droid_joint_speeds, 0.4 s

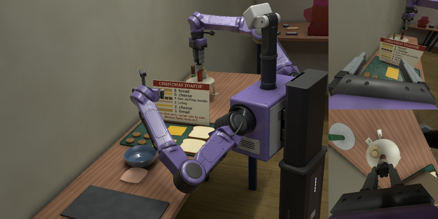R joints 143 17 36 59 108 117 82, 576 -217 231, 0 0 -100, -98 21 0, 32. L joints 145 107 71 124 112 69 -55, 428 303 265, 60 -75 -27, -80 -59 -13, 94. Torso joints 608. Base. Camera -663 1327 844, 64 -65 -41, -73 -67 -9

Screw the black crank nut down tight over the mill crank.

[0.07, -0.06, -0.15, 0.03, 0.17, -0.07, 2.05, 1.00, 0.00, 0.00, 0.00, 0.00, 0.00, 0.00, 0.00, 0.00, 0.000, 0.000, 0.000, 0.000]
